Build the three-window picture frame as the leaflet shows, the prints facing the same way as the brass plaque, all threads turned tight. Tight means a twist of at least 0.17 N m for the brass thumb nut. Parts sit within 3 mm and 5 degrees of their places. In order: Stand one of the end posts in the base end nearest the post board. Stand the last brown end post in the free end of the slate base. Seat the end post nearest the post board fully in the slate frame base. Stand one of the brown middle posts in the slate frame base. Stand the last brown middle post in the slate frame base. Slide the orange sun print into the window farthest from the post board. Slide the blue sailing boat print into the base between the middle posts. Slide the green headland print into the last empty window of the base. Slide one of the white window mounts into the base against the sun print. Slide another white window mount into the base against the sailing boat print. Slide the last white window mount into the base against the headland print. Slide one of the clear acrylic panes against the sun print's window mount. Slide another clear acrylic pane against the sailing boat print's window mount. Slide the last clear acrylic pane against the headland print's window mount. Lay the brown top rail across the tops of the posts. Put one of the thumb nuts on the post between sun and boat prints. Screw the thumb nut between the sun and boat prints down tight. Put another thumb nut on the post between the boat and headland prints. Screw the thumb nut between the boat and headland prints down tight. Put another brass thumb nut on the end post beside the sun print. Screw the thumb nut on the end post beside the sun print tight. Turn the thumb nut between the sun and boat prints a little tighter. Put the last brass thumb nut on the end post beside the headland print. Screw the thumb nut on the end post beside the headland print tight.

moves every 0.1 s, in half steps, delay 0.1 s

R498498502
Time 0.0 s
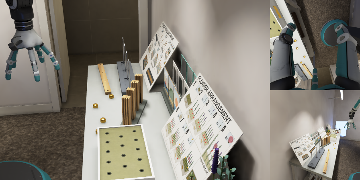C527 R405615524500600500454500589158t500410647i585472647m553573647r447573647l415472647e354474564

B503498500
B511493500
R502500500 B523486500
B533479500
B541474499
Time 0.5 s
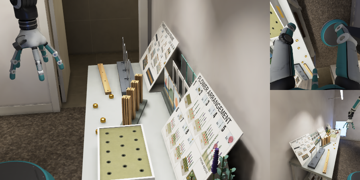C527 R414614523500600500454500589158t500410647i585472647m553573647r447573647l415472647e364474564

B547470499
B549469499
B548470500
B544472500
B539476500
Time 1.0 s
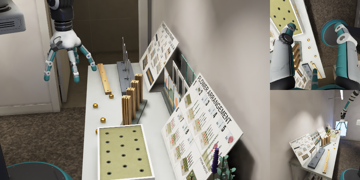C527 R445615520500600500454500589158t500410647i585472647m553573647r447573647l415472647e393474561

B530481499
B520487500
hold
hold
hold
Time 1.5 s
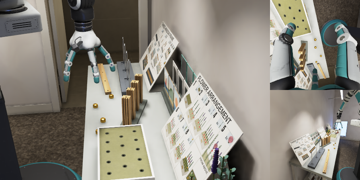C527 R456615519500600500454500589158t500410647i585472647m553573647r447573647l415472647e404474560

hold
hold
hold
hold
hold
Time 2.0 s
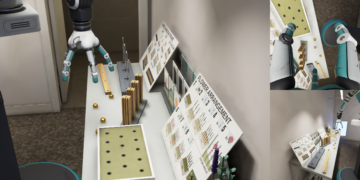C527 R455615519500600500454500589158t500410647i585472647m553573647r447573647l415472647e404474560

hold
R505506507500504500500t500503500i497501500m498498500r502498500l503501500
R516514515500510500500t500506500i494502500m496495500r504495500l506502500
R532530528500518500500t500509500i491503500m495493500r505493500l509503500
R544544538500526500500t500510500i491503500m494492500r506492500l509503500
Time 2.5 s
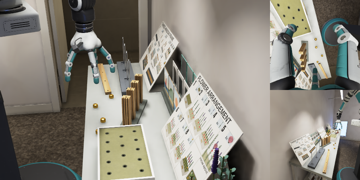C527 R459618522500600500461500592150t500417647i579474647m549567647r451567647l421474647e408476560

R553554546500534500500t500509500i490503500m494491500r506492500l510503500
R560558551500538498500t500507500i490503500m494491500r506491500l510503500
R562560553500538498500t500505500i490503500m494491500r506491500l510503500
R562560553500538500500t500505500i490504500m494491500r506491500l510504500
R560562551500542500500t500506500i490504500m494491500r506491500l510504500
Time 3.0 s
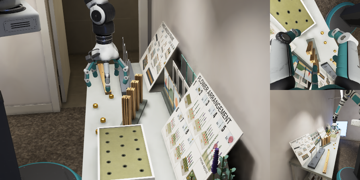C527 R475634535499600500493500600120t500429647i564479647m539554647r461554647l437479647e424487561

R558562551500546498500t500507500i490504500m493491500r506491500l510504500
R553560546500538498500t500508500i489503500m493491500r507491500l511503500
R544554538500526498500t500509500i489503500m493491500r507491500l511503500
R528542525500514498500t500509500i489503500m493491500r507491500l511503500
R512528512t500509500i489504500m493491500r507491500l511504500
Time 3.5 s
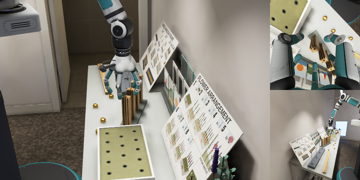C527 R489650546500600500523500597086t500443647i546485647m528539647r471539647l454485647e437501564

R501512504t500509500i489504500m493491500r507491500l511504500
Rt500510500i489504500m493490500r507490500l511504500
Rt500510500i489503500m493491500r507490500l511503500
Rt500510499i494502499m497495499r503495499l506502499
Rt500511499i495501499m498496499r503496499l505501499
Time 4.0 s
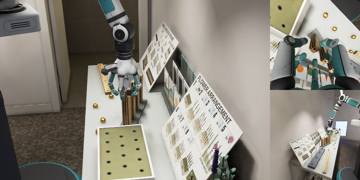C527 R489651547500600500523500597058t500457647i532490647m520527647r480527647l468490647e438502564

Rt500511500
Rt500501500i496501499m497496499r503496499l504501499
R496496499t500505498i488504496m492490496r507490496l512504496
Rt500503500i500500501m500500501r500500501l500500501
Rt500504499i498501499m499499499r501498499l502501499
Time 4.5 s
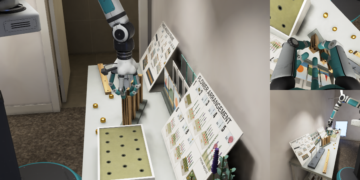C527 R489651546500600500523500597040t500467646i524492645m515520645r485521645l476492645e438502564

Rt500508498i493503497m496494497r505494497l507503497
Rt500501501i504499501m502503501r498504501l496499501
R498502502498502500500
R498512500
R498524500m502503501
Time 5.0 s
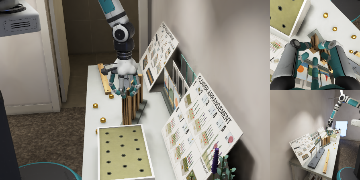C527 R489652547500600500524500597044t500469647i529491646m517524646r483525646l471491646e439503564

R498530498
R498528498r499500500
R496524499
R496516501
R498508502
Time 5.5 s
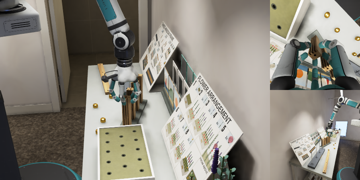C527 R488660546500600500524500597046t500469647i530491646m518525646r481525646l470490646e442508563

hold
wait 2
Rt500506502i496501501m497496501r503497501l504501501
hold
Rt500508500i496501501r503497501l504501501
Rt500509498i496501500m497496500r502496500l504501500
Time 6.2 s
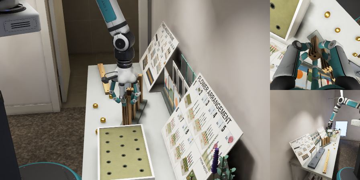C527 R489660546500600500524500597038t500474649i527491647m516522647r484523647l473491647e442508563

Ri496501500m497496500r502496500l504501500
Ri496501500m497496500r503496500l504501500
Rt500505498i496501500m497496500l504501500
Rt500506497i496502500m497495499r502496500l504502500
Rt500508496i496502500m497493498r502495500l504502500
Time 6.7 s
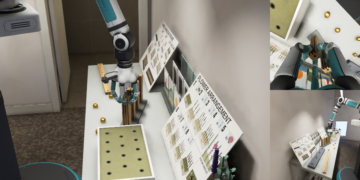C527 R489660546500600500524500597030t500480647i522493648m513520649r486521649l477493649e442508563

Rt500509495m497491496r502494499l504502500
Rt500510495i495501500m497490496l505501500
Rt500511495i494501499m498489496l506501499
R498496500
R498486500
R498472500500502500500
R498454500500506500500
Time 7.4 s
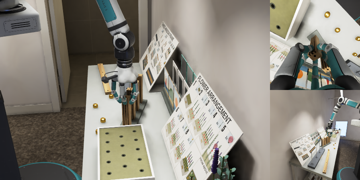C527 R489657546500600500524500597029t500481647i522494650m514519649r487520650l477494650e441506563

R496438501500514500500
R496418501500534500500
R498406502500554500500
R499398508500566500500
R497400516500570500500
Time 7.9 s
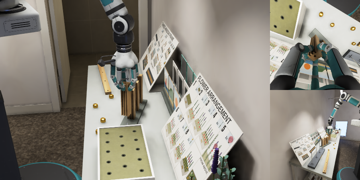C527 R489639546500600500552500585029t500481647i522494650m514520649r487521650l477494650e431491567

R498406524500574500500
R498416534502576500500
R500428547502576500500
R500438559500574500500
R500450571500574500500
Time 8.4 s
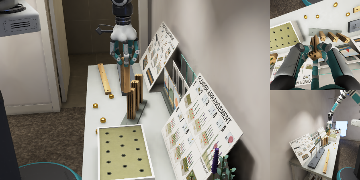C527 R489617555501600500594500533029t500481647i522494650m514520649r487521650l477494650e420479575

R498460581500576500500
R499472591500576500500
R499482599500574500500
R500494604502570498500
R502500604502568498500
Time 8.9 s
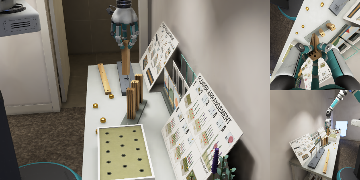C527 R489609582500600499592499460029t500481647i522494650m514520649r487521650l477494650e416475587

R501502602500568500500
R499502601500568500500
R499502599500570498500
R500502593500574498500
R500502585502576500500
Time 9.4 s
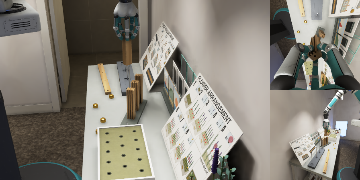C527 R489610607500600498555498417029t500481647i522494650m514520649r487521650l477494650e417477598

R499504575502572500500
R500504571502552500500
R500506569500528500500
R499508553500512500500
R499508532
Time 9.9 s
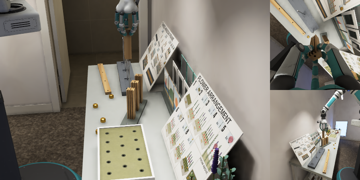C527 R490612627499600498512498401029t500481647i522494650m514520649r487521650l477494650e419480606

R498504512
R500498502
hold
hold
hold
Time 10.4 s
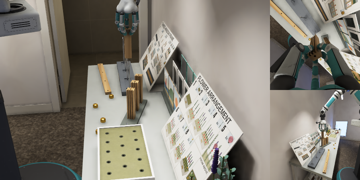C527 R490613630499600498511498401029t500481647i522494650m514520649r487521650l477494650e420480607

hold
R499498496
R499498494
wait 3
R500500500
R500504500500502498500
R500508500
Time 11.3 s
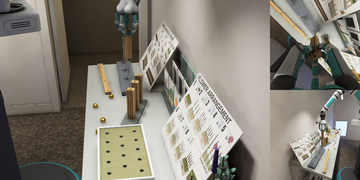C527 R490613630499600498511498401029t500481647i522494650m514520649r487521650l477494650e420481607

R500508500502504500500
R500508500
R500508498
R498508498500500498500
R498508498
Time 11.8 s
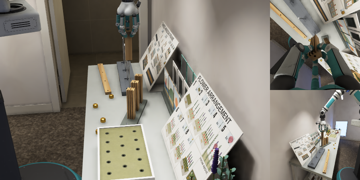C527 R490616630499600499509499400029t500481647i522494650m514520649r487521650l477494650e422482607

R498508498
R498508498
R498504498
hold
hold
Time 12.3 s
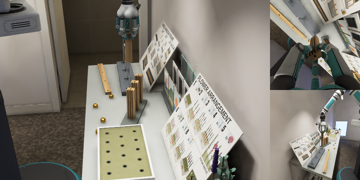C527 R490618630500600499509499400029t500481647i522494650m514520649r487521650l477494650e423483608

R498512500
R500528500
R500548498
R500562498
R498570498
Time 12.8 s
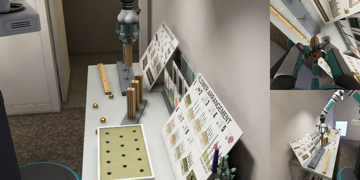C527 R490628631499600499509499400029t500481647i522494650m514520649r487521650l477494650e428488609

R498570498
R498570498
R498572498
R500570500
R500566500
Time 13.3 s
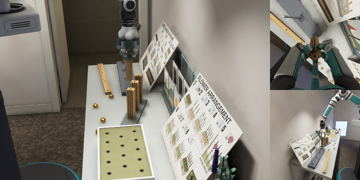C527 R490647631499600499509499400029t500481647i522494650m514520649r487521650l477494650e437500613

R500552498
R500536498
R500518498
hold
hold
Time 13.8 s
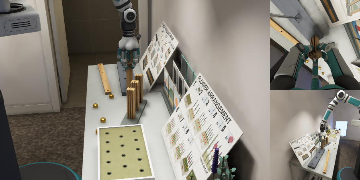C527 R490656631499600499509499400029t500481647i521494650m514520649r486521650l477494650e441506614

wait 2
R500500498
R500504498
R500506498
R500506498
R500508498t500501499m497495497
